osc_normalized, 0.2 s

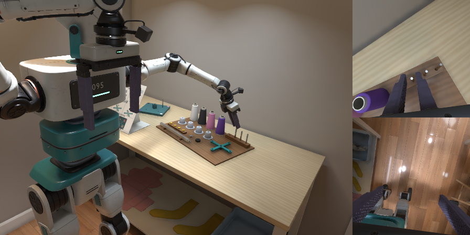R 410 -162 458, 0 0 -100, 0 -100 0, 128. L 382 760 111, 26 39 -88, 83 -55 0, 22. Base. Camera 849 -547 701, -51 76 -39, 81 58 6

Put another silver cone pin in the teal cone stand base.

[0.000, 0.000, 0.000, 0.000, 0.000, 0.000, -1.00, -0.004, -0.003, -0.026, 0.000, 0.000, 0.000, 0.66, 0.000, 0.000, 0.000]
